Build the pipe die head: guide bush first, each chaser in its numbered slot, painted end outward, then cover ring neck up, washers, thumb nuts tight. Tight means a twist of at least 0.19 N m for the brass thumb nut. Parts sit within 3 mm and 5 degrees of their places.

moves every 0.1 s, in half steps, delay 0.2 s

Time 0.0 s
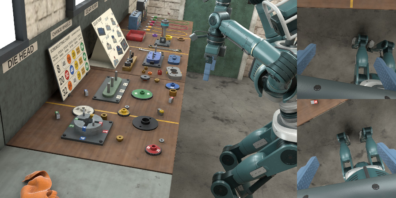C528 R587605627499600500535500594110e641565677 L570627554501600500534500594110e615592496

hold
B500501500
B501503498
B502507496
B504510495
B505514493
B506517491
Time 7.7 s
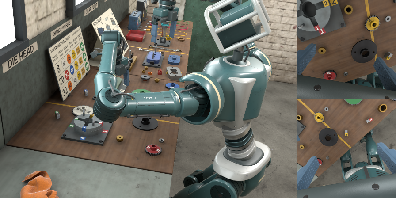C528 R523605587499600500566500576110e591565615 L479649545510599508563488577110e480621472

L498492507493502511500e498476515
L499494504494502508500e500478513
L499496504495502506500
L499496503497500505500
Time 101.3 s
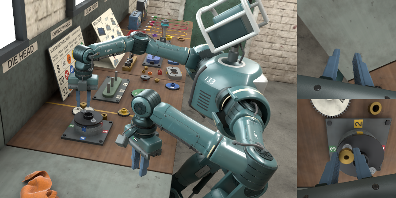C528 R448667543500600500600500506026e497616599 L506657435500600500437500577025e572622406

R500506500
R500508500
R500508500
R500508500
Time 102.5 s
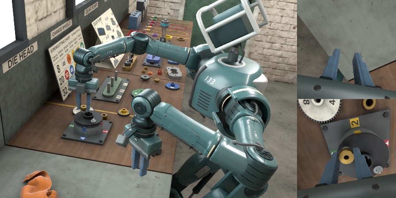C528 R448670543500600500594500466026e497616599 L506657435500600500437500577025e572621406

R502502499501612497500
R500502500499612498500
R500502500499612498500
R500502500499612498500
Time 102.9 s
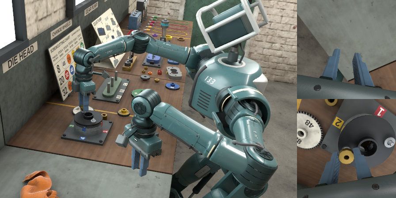C528 R448670543499600500549500413026e498615599 L506657435500600500437500577025e572621406

R500502500499612498500
R500502500499612498500e502488495
R500502500499614498500
R500502500499612498500
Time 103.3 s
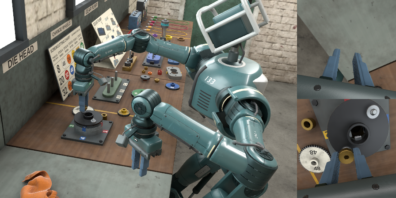C528 R448670543499600500462500407026e498613598 L506657435500600500437500577025e572622406

R500502500499614498500
R500502500499614498500
R500502500499612498500
R500502500499612498500
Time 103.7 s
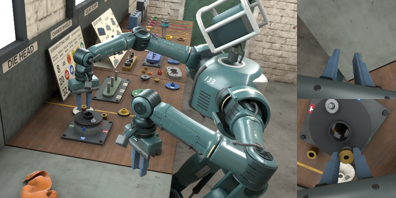C528 R448670543499600501407500464026e499611598 L506657435500600500437500577025e572622406

R500502500499606498500
R500502500499568498500
R498502501499526498500
hold
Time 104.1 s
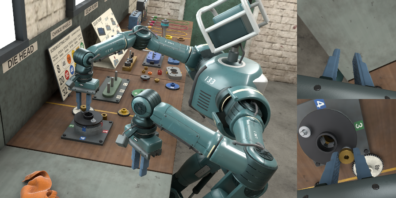C528 R448670543500600501407499538026e499609597 L506657435500600500437500577025e572622406

hold
R500502500499500498510
R500502500499500498506
R500502500
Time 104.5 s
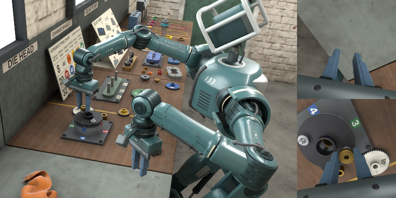C528 R448670543500600501409499542027e499609597 L506657435500600500437500577025e572622406

hold
R500500500500492500500
R500498500498454501500
R500498500498412501500
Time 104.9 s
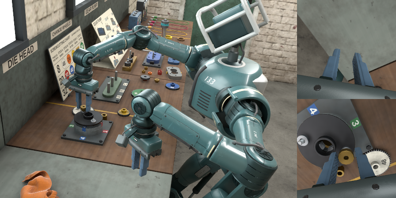C528 R448671543500600500409500542032e499609597 L506657435500600500437500577025e572622406

R500500500500390500500
R500500500500386500500e498506501
R500500500498384501500
R500500500498384501500
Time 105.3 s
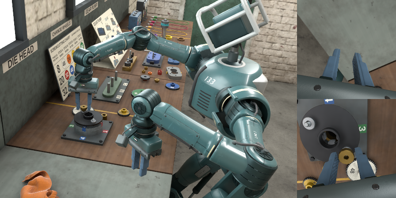C528 R448671543500600500402500482032e498611597 L506657435500600500437500577025e572621406

R500502500500386500500
R499500498501386502500
R500500500498384501500
R500500500498386501500
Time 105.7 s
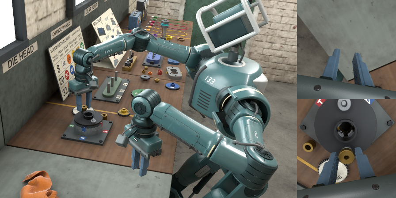C528 R448671543500600500447500415032e498613598 L506657435500600500437500577025e572621406

R500500500498386501500
R500500500501384502500
R500500500500384500500
R500500500498384501500
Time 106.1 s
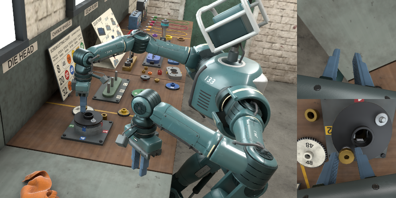C528 R448671543500600500526500403032e497615599 L506657435500600500437500577025e572621406

R500500500498384501500
R500500500498386501500e500500500
R500500500500386500500
R500500500501386502500
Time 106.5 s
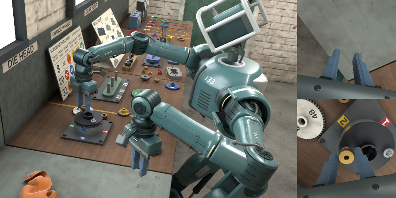C528 R448671543500600500583500445032e497617599 L506657435500600500437500577025e572621406

R500500500499386503500
R500500500500384500500
R500500500500384500500
R499500498500384500500
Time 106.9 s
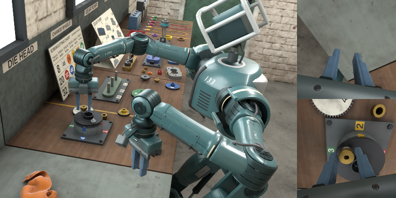C528 R448671543500600500594500533032e497618599 L506657435500600500437500577025e572622406

R500500500498384501500
R500500500498386501500
R500500500500384500500
R500500500500384500500
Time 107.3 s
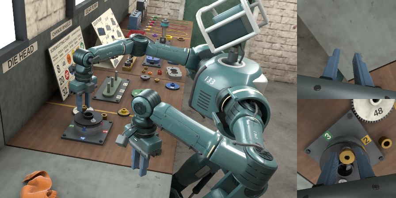C528 R448671542500600499539500592032e497619600 L506657435500600500437500577025e572622406

R500500500500386500500
R500500500499394503500
R500500500501430502500
R500500500500472500500
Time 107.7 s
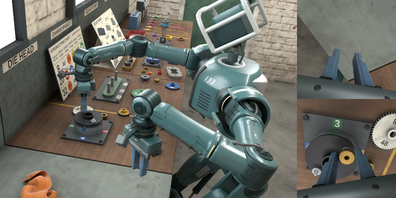C528 R448671543501600500469500595032e497620599 L506657435500600500437500577025e572622406

hold
hold
R500500500500502500468
hold
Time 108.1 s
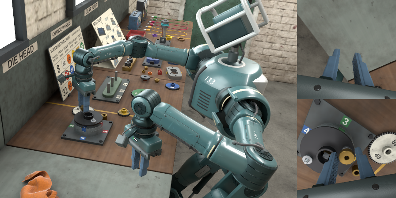C528 R448671542500600500441500581032e497621599 L506657435500600500437500577025e572622406

hold
R500500500
R500500500500508500500
R500500500500546500500e500492500
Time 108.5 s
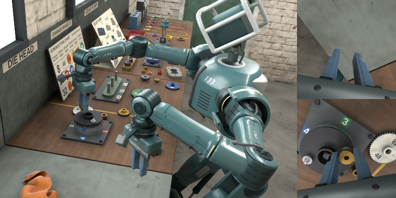C528 R448671543500600500442500581026e497621599 L506657435500600500437500577025e572622406

R500500500500586500500
R500500500500610500500
R500500500502616499500
R500500500501614497500
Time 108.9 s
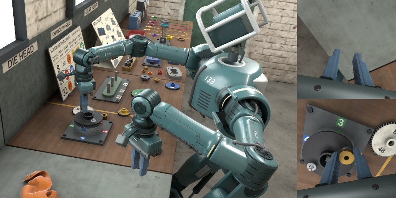C528 R448671543500600500479500598026e497619599 L506657435500600500437500577025e572621406

R500500500501614497500
R500500500502616499500
R500500500502616499500
R500500500502616499500e503486496
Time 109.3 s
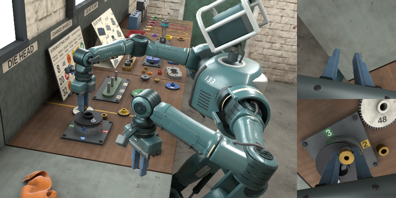C528 R448671543500600500548500588026e497619599 L506657435500600500437500577025e572621406

R500500500501614497500
R500500500501614497500
R502500499501616497500
R500500500501616497500
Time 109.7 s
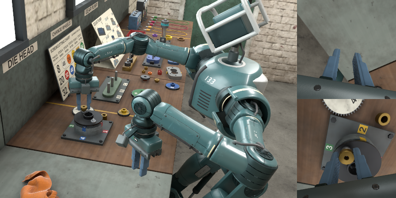C528 R448671543499600500599501514026e497617600 L507657435500600500437500577025e572621406

R499500498501614497500
R499500498501614497500
R499500498499616498500
R499500498499616498500
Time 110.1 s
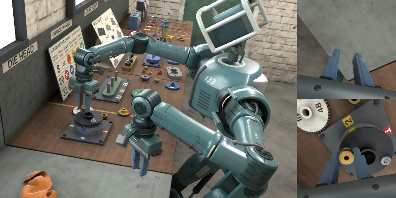C528 R448671543499600500577501436026e497616599 L506657435500600500437500577025e572621406

R499500498499616498500
R499500498499614498500
R499502498499616498500
R499502498499616498500e504484495
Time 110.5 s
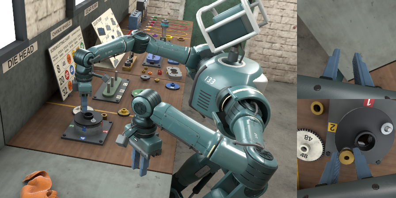C528 R448671543500600501516501401026e498615599 L506657435500600500437500577025e572621406

R500502500499616498500
R500502500499614498500
R500502500499616498500
R500502500500616500500
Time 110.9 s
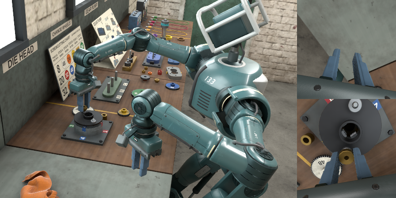C528 R448671543500600500430500428026e498611598 L506657435500600500437500577025e572621406

R500502500499616498500
R500502500499614498500
R500502500501606497500
R500502500501570497500
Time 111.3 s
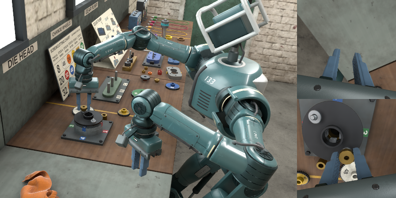C528 R448671542500600500400500493026e499610597 L506657435500600500437500577025e572621406

hold
hold
hold
R500502500499500498510
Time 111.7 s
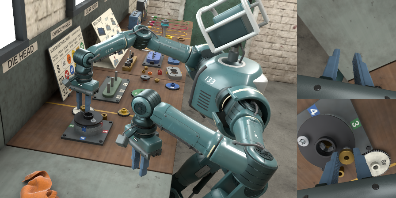C528 R448671542499600500410500543026e499609597 L506657435500600500437500577025e572621406

R500502500499500498506
hold
hold
R500498500500476500500
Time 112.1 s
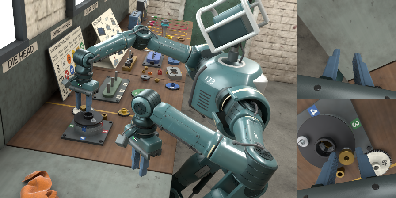C528 R448671542500600500410500543032e499609597 L506657435500600500437500577025e572621406

R500500500500432500500
R501500502500398500500
R500500500501386502500
R500498500499386503500
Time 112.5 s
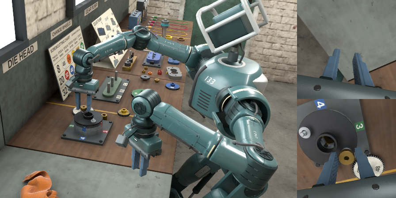C528 R448671543500600500400500503032e499610597 L506657435500600500437500577025e572621406

R500500500498386501500
R500500500500386500500
R500500500500386500500
R500500500500384500500
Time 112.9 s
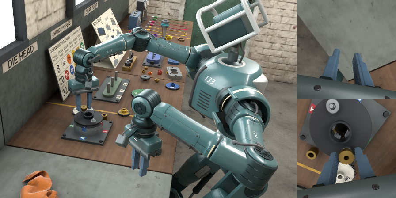C528 R448671543500600500423500436032e498612598 L506657435500600500437500577025e572621406

R498500501498386501500
R500500500498386501500
R500500500498386501500
R500500500501386502500
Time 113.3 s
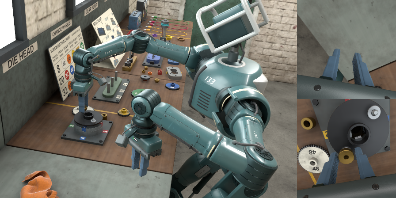C528 R448671543500600500504500400032e498615599 L506657435500600500437500577025e572621406

R500500500501386502500e500500500
R502500499498386501500
R499500498498386501500
R498500501500386500500
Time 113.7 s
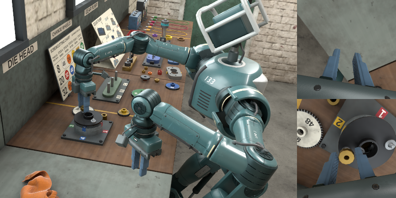C528 R448671543500600500569500428032e497616599 L506657435500600500437500577025e572621406

R500500500500386500500
R500500500500386500500
R500500500498388501500
R500500500498386501500
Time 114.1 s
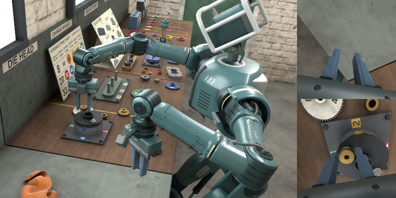C528 R448671543500600500599500512032e497618599 L506657435500600500437500577025e572621406

R500500500500386500500
R500500500501386502500
R500500500501386502500
R500500500500386500500
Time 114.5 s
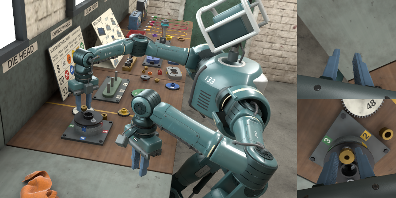C528 R448671542500600500559500581032e497619599 L506657435500600500437500577025e572621406

R500500500500384500500
R500500500498386501500
R500500500498386501500e502496504
R500500500500410500500
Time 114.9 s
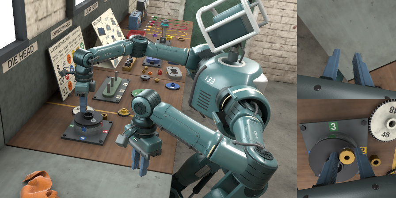C528 R448671542500600500482500598032e497620599 L506657435500600500437500577025e572621406

R500500500500454500500
R500500500500486500500
hold
hold
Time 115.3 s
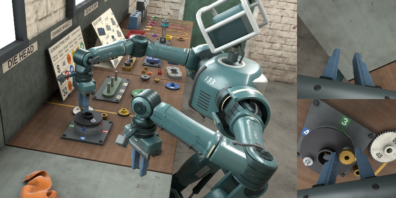C528 R448671543500600500444500583032e497620599 L506657435500600500437500577025e572622406

R500500500500502500468
hold
hold
hold
R500500500500524500500
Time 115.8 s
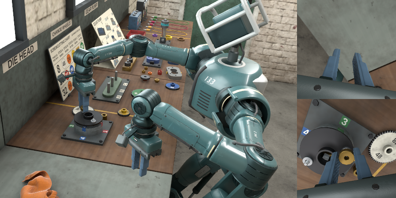C528 R448671543500600500444500583026e497620599 L506657435500600500437500577025e572622406

R500500500500568500500
R500500500502600499500
R500500500502612499500
R500500500501614497500
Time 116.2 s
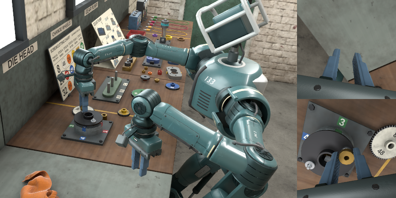C528 R448671543500600500472500596026e497619599 L506657435500600500437500577025e572622406

R500500500501614497500
R500500500502616499500
R500500500502616499500
R500500500502614499500
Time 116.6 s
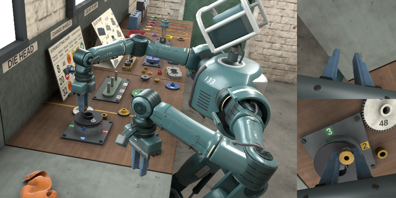C528 R448671543500600500551500586026e497619599 L506657435500600500437500577025e572622406

R500500500501616497500
R500500500501616497500
R500500500501616497500
R500500500501614497500
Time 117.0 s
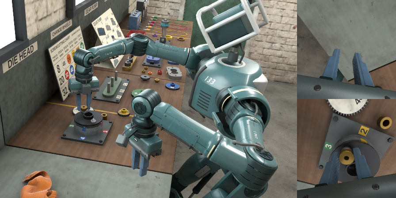C528 R448671543499600500598501522026e497618600 L506657435500600500437500577025e572622406

R500500500501614497500e503486496
R500500500501614497500
R500500500499616498500
R500500500499614498500
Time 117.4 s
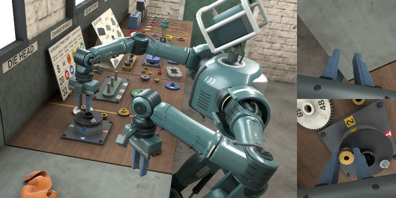C528 R448671543499600500588501452026e497616599 L506657435500600500437500577025e572621406

R500500500499614498500
R500500500499614498500
R500500500499614498500
R500500500499614498500
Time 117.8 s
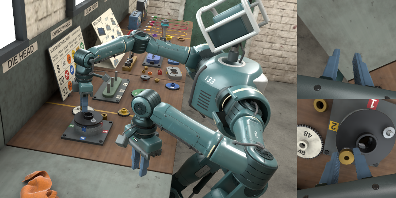C528 R448671543499600501514501401026e498614599 L506657435500600500437500577025e572621406

R500500500499616498500
R500500500499614498500
R500500500499616498500
R500500500499616498500e504486495
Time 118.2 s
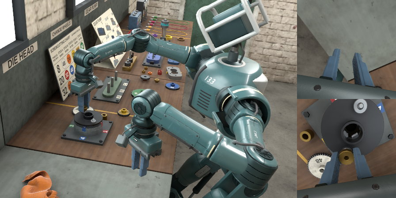C528 R448671543499600501446500416026e498613598 L506657435500600500437500577025e572621406

R500500500499614498500
R500500500499614498500
R500500500499614498500
R500500500499590498500
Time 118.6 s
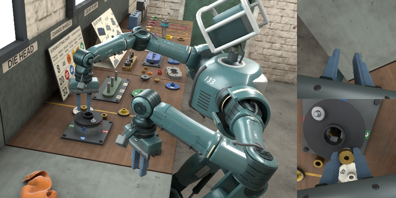C528 R448671542500600500400500493026e499610597 L506657435500600500437500577025e572622406

R500500500499546498500
hold
R501500502499502498500
hold
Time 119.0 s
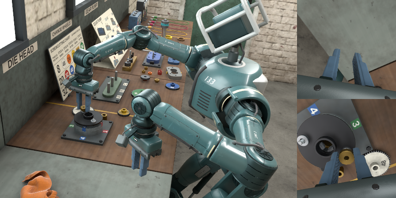C528 R448671542500600500409500542026e499609597 L506657435500600500437500577025e572622406

hold
R500500500499500498510
R500500500499500498506
hold
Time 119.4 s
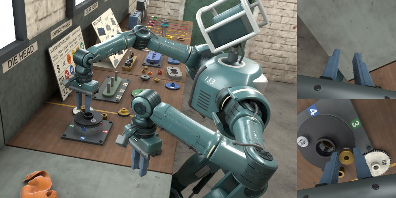C528 R448671542500600500410500543028e499609597 L506657435500600500437500577025e572622406

hold
R502500499500474500500
R502500499500432500500
R500500500500400500500
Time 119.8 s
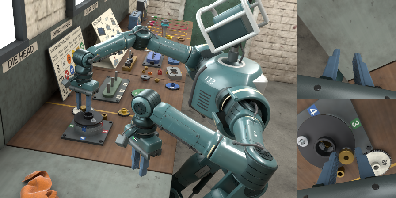C528 R448671542500600500407500537032e499610597 L506657435500600500437500577025e572622406

R498500501498386501500
R500500500498384501500
R500500500498384501500
R500500500501386502500
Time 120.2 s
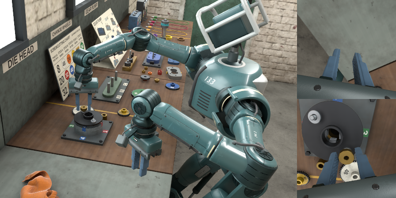C528 R448671543500600500407500462032e498612598 L506657435500600500437500577025e572622406

R500502500501384502500
R500502500500386500500
R500500500498384501500
R500498500498386501500e499502503
